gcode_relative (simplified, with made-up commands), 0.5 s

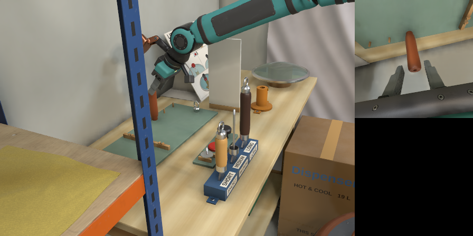R 823 199 131, 58 15 -80, -25 97 0, 42. Camera -19 897 545, 66 -61 -44, -70 -71 -6

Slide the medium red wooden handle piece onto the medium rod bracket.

G91 G1 X9.1 Y2.2 Z-13.0
